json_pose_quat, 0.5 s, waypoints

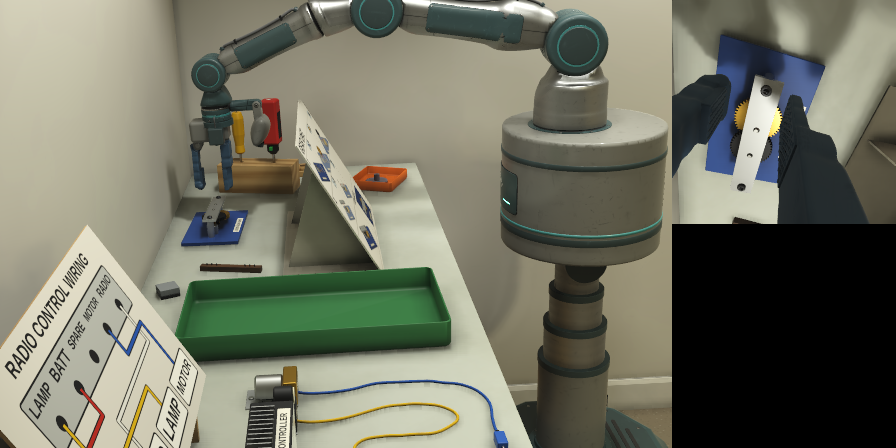R 783 -64 87, -3 0 -100, -100 4 3, 44. Base. Camera 548 1839 657, 0 -94 -34, -100 2 -5
{"arm": {"position": [0.783, -0.064, 0.087], "rotation": [0.010, 0.693, -0.721, -0.010], "gripper": 0.044}, "base": [0.000, 0.000, 0.000]}

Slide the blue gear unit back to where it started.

{"arm": {"position": [0.786, -0.065, 0.045], "rotation": [0.008, 0.696, -0.718, -0.008]}}
